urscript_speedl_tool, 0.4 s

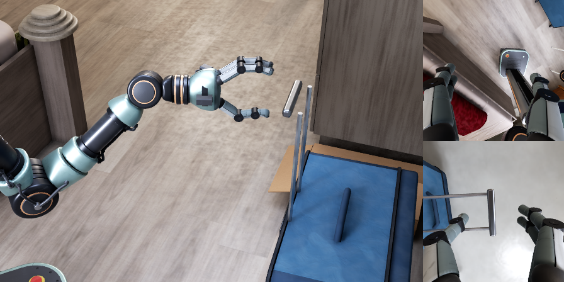R 101 662 1039, 100 1 -2, 1 -100 0, 88, tips 0 -54 146, 12 51 147, -12 51 147. L -466 551 1480, 0 100 0, 41 0 -91, 126, tips 0 75 145, 12 -74 147, -12 -74 147. Camera 1706, 0 60 80, 100 0 0

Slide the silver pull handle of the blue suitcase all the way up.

speedl(in_tool([0.024, -0.001, -0.081, 0.00, 0.40, 0.00]), a=5) # right
rq_move(0) # right
set_thumb([0.000, -0.034, 0.001]) # right
set_index([0.000, 0.031, -0.001]) # right
set_middle([0.000, 0.031, -0.001]) # right
speedl(in_tool([0.000, 0.000, 0.000, 0.00, 0.00, 0.00]), a=5) # left
rq_move(0) # left
set_thumb([0.000, 0.000, 0.000]) # left
set_index([0.000, 0.000, 0.000]) # left
set_middle([0.000, 0.000, 0.000]) # left
